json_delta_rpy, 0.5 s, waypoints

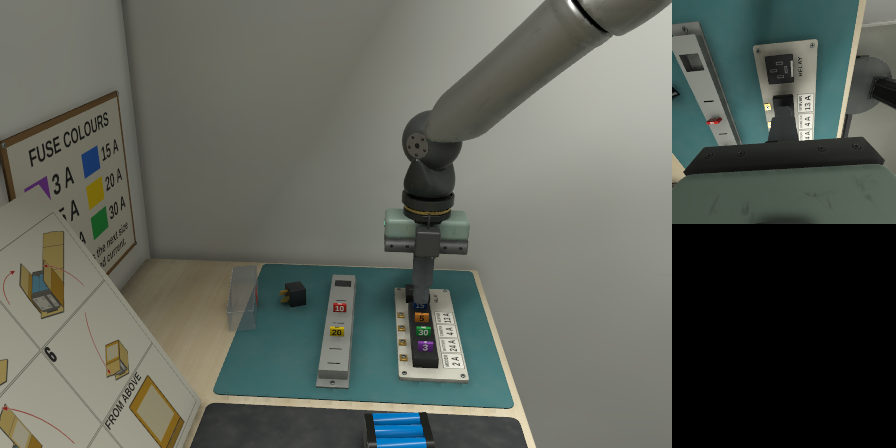R 531 -202 44, 0 0 -100, -100 0 0, 0. Camera 603 585 464, 6 -93 -37, -100 -7 1

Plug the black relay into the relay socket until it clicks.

{"arm": {"position": {"x": 56.4, "y": -17.6, "z": 50.8}, "rotation": {"roll": 12.9, "pitch": -10.4, "yaw": -24.5}, "grip": 0.35}}
